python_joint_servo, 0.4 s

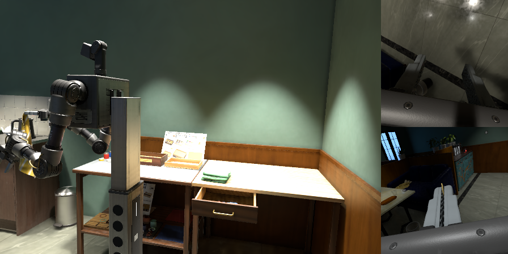R joints 15 -3 -22 124 -11 -46 9, 577 -19 1285, 87 49 3, 49 -87 5, 2. L joints 9 4 -7 111 -35 -86 -46, 538 195 996, 54 -2 -84, -84 -2 -54, 56. Torso joints 939. Base. Camera -799 1345 1423, 23 -97 -12, -97 -23 3
right.servo_j([0.261, -0.051, -0.378, 2.164, -0.199, -0.802, 0.150])
right.gripper.move(0.002)
left.servo_j([0.159, 0.076, -0.126, 1.942, -0.610, -1.501, -0.802])
left.gripper.move(0.056)
torso.move(0.939)
base.move(0.000, 0.000, 0.000)

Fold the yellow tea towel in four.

right.servo_j([0.258, -0.053, -0.380, 2.170, -0.197, -0.806, 0.145])
right.gripper.move(0.003)
left.servo_j([0.154, 0.073, -0.122, 1.949, -0.611, -1.504, -0.804])
base.move(-0.060, 0.000, -0.003)
